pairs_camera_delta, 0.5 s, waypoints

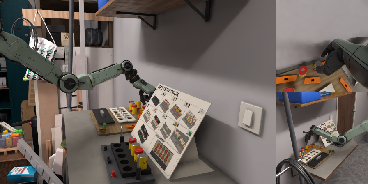R 67 68 1347, 9 90 43, 91 10 -40, 26, tips 19 25 149, 20 88 150, 8 52 89, -14 48 79. Base. Camera 453, 2 -98 -20

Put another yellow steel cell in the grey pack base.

position x=-2 y=+43 z=+9 rotation rx=+0.0 ry=+0.5 rz=+0.1 grip=-1 thumb thumb_x=+0 thumb_y=+0 thumb_z=+0 index index_x=+0 index_y=+0 index_z=+0 middle middle_x=+0 middle_y=+0 middle_z=+0 ring ring_x=+0 ring_y=+0 ring_z=-1
